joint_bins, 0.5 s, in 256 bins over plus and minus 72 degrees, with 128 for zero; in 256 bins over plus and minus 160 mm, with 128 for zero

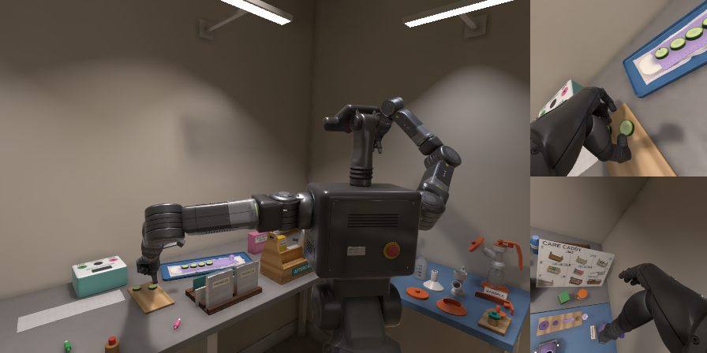R joints 124 44 -70 75 -97 106 -150, 481 -292 563, 0 0 -100, 100 0 0, 96, tips 15 -12 123, 21 106 124, 4 106 125, -13 107 122, -28 104 102. L joints 97 105 -124 88 78 -25 17, 303 670 41, 2 0 -100, -91 -41 -2, 27, tips 16 -17 107, 16 -76 108, 6 -43 74, -10 -40 66, -21 -39 59. Torso joints 372. Base. Camera -797 386 597, 98 -13 -13, -13 -99 3

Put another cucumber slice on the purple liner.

128 128 128 128 128 128 128 255 128 128 128 128 128 128 128 128 128 128 128 128 128 128 128 120 121 123 123 129 141 134 73 128 128 128 128 128 128 128 128 128 128 128 128 128 128 128 128 128 128 128
